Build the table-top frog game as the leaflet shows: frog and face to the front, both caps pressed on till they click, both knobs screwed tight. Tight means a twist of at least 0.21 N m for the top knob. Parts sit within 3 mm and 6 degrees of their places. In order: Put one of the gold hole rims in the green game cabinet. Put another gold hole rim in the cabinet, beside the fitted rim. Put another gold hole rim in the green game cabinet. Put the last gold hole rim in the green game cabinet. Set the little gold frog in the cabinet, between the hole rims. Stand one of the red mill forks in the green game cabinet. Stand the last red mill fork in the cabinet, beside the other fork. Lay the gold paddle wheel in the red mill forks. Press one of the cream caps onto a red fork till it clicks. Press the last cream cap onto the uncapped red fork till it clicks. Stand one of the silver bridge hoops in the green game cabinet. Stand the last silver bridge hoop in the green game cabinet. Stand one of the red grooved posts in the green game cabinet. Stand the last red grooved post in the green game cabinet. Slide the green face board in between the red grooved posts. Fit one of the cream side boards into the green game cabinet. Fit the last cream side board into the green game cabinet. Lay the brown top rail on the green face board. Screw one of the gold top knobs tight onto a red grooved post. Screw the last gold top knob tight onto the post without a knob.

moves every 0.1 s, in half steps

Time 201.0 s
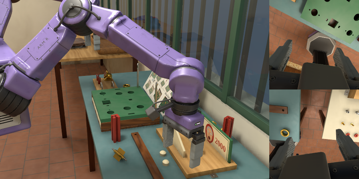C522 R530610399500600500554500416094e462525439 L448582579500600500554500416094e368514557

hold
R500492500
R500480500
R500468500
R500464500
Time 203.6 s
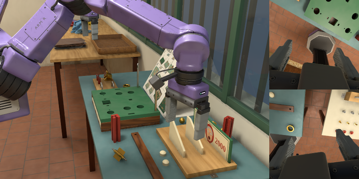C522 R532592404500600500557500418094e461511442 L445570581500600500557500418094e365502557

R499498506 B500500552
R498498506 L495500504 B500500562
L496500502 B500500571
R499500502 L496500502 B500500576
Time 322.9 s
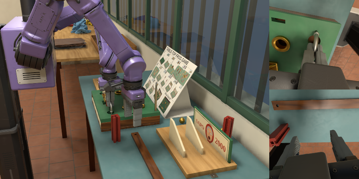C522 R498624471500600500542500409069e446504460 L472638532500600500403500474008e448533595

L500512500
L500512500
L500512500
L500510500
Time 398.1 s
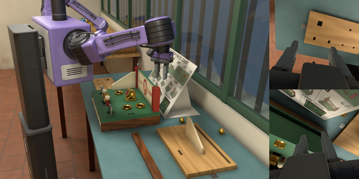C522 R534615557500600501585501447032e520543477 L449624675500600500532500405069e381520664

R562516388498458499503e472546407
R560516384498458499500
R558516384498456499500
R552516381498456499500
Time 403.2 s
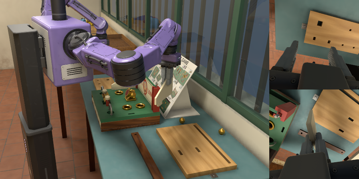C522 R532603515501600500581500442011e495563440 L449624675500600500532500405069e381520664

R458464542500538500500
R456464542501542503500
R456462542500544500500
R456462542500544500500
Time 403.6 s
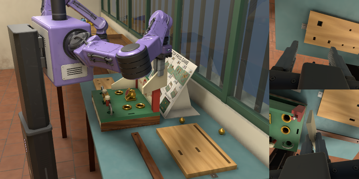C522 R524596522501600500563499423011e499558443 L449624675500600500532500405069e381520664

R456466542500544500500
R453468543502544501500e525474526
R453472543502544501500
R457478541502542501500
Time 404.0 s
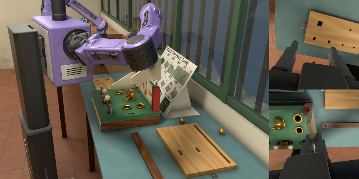C522 R516591530501600500540500408011e504553448 L449624675500600500532500405069e381520664

R465492534500534500500
R474504525499524502500
R486508513
R495504504502506501500
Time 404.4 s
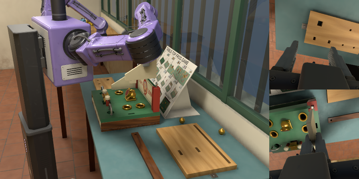C522 R512591535500600499526499404011e507549452 L449624675500600500532500405069e381520664

hold
hold
hold
B499500500
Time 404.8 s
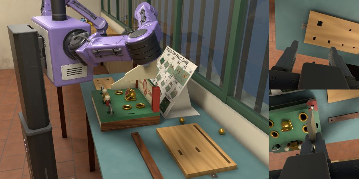C522 R512591534501600500526500403011e506549451 L449624675500600500532500405069e381520664

B493500500
B486500500
B484500501
hold
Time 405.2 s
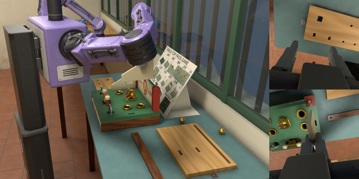C522 R507591532501600500526500403011e503549449 L444624672500600500532500405069e378520662

hold
hold
hold
hold
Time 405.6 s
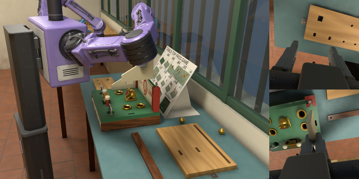C522 R508591533500600500526500403011e502549449 L445624673500600500532500405069e377520661

hold
hold
hold
hold
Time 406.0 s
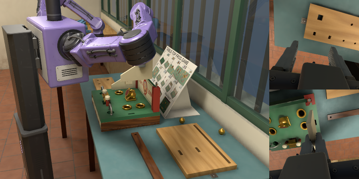C522 R507591532501600500526500403011e502549449 L444624672500600500532500405069e377520661

R502516501
R498532499
R496552498
R498564499
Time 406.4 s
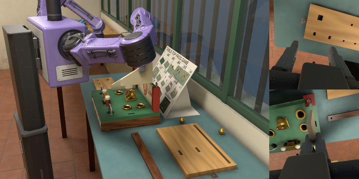C522 R507597532501600500526500403011e502551449 L444624672500600500532500405069e377520662

R500574500
R500578500
R500576500
R500572500
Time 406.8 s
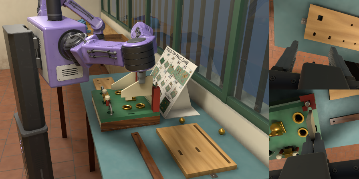C522 R508611532500600500526500403007e502555448 L444624672500600500532500405069e377520662

R498570499
R498568499
R500560500
R500546500
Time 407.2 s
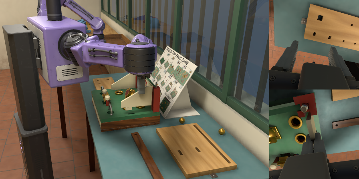C522 R508623532500600500526500403007e503558449 L444624672500600500532500405069e377520662

R500528500
hold
hold
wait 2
R504498500501500498500
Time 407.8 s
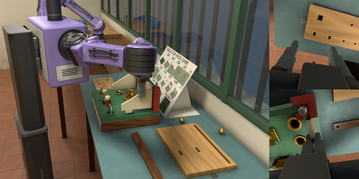C522 R508626532501600500526500403007e504558449 L444624672500600500532500405069e377520662

R508500502501500494500
R511500501
R510504503
R508506502
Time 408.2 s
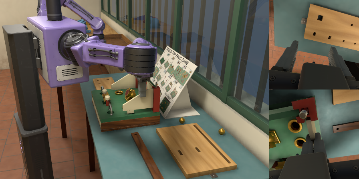C522 R509626532503600501526500403007e504558449 L444624672500600500532500405069e377520662

R506508501
R504510500
R503510499
R500512500
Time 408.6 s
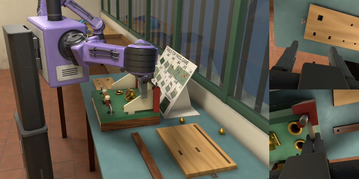C522 R510628533503600501526500403007e504559449 L444624672500600500532500405069e377520662

R500512500
R500512500
R500510500
R500510500
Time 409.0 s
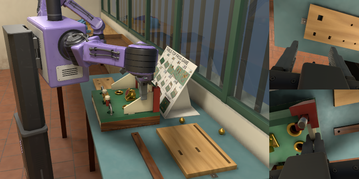C522 R510630533503600501526500403007e504559450 L444624672500600500532500405069e377520662

R500510500
Re500512496
hold
hold
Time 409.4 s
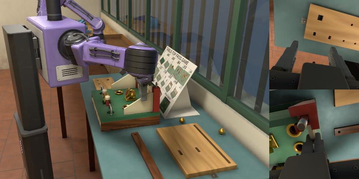C522 R510631533503600501526500403007e505560450 L444624672500600500532500405069e377520662

hold
hold
R500500500
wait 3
R500500500500500500519
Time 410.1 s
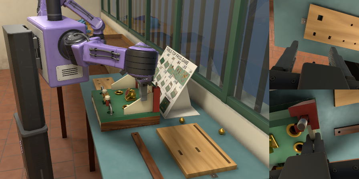C522 R510631533503600501526500403007e504560450 L444624672500600500532500405069e377520662

R500502500
hold
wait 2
R498500499
R498494499
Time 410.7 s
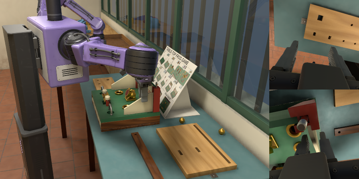C522 R510631533503600501526500403026e505560450 L444624672500600500532500405069e377520662

R500478500
R502458496500498500500
R506436489500494500500
R509434478499484502503
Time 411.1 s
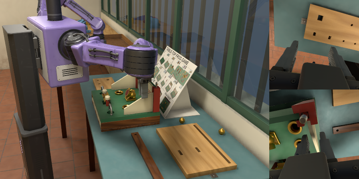C522 R510625532503600501527500404026e503559448 L444624672500600500532500405069e377520662

R517454464499472502500
R519480449498462504504
R524498440499458502500
R521506439499456502504
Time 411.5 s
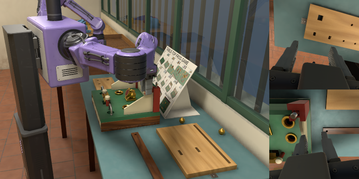C522 R514619524502600501546500411033e495562441 L444624672500600500532500405069e377520662

R519510438499456502500
R515512440497456501504
R513512439497456501500
R511514440497456501504
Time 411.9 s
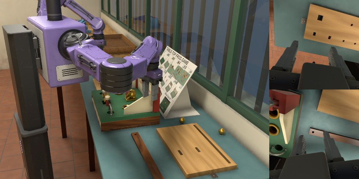C522 R517621513501600501569500428041e485567434 L444624672500600500532500405069e377520662

R508514441497458501500
R505514446497460501503
R503514450498464499500
R502514452498464499503
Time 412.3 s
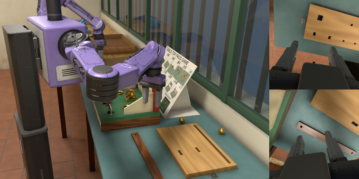C522 R518623503500600501585500448048e476571430 L444624672500600500532500405069e377520662

R501514451498464499500
R498514447500462500505
R495516444500460500500
R493518440500458500500
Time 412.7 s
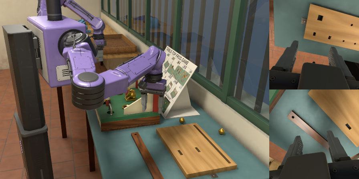C522 R518626493500600501595500469056e465576428 L444624672500600500532500405069e377520662

R490520441498456499500
R488520440498456499500
R486520441497456501500
R482520439499456502503
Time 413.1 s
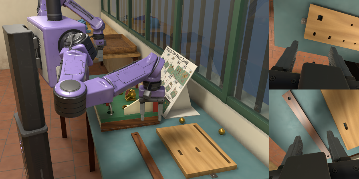C522 R516630482500600500600500497056e453582427 L444624672500600500532500405069e377520662

R480524438500456500500
R480524442500460500500
R483526455498468499500
R487520469498478499500e465504507
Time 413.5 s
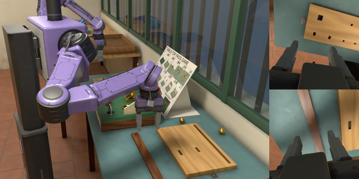C522 R512634472500600501598500522059e440587429 L444624672500600500532500405069e377520662

R492514485498488499500
hold
hold
hold
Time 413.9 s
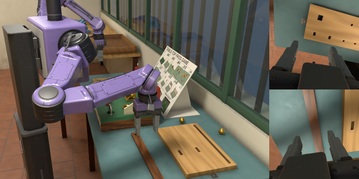C522 R511636470500600500596500527059e438587430 L444624672500600500532500405069e377520662

R500512500e502490496
R501528498e503482495
R501550498e506474492
R501564498e507482495
